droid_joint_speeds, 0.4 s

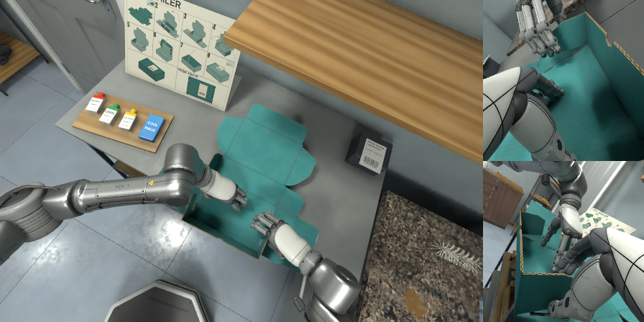R joints 55 82 -92 115 31 14 39, 564 -244 54, 19 41 -89, 48 76 45, 50, tips 13 17 134, 25 84 135, 6 84 136, -11 84 132. L joints 57 19 -53 88 71 -66 -22, 622 -101 16, 1 -2 -100, -5 100 -2, 104, tips 9 8 133, 25 -113 135, 6 -115 135, -11 -113 132. Torso joints 771. Base. Camera 452 -132 738, 41 2 -91, 31 -94 12

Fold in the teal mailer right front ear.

[0.61, -0.33, -0.72, -0.38, -0.41, 0.69, 0.53, 0.55, 0.000, 0.003, -0.002, 0.000, 0.000, 0.000, 0.000, 0.000, 0.000, 0.000, 0.000, 0.000, 0.00, 0.00, 0.00, 0.01, 0.00, 0.00, 0.01, 0.00, 0.000, 0.003, 0.001, 0.000, 0.000, 0.000, 0.001, 0.003, 0.001, 0.000, 0.000, 0.000, 0.001, 0.000, 0.000, 0.000]
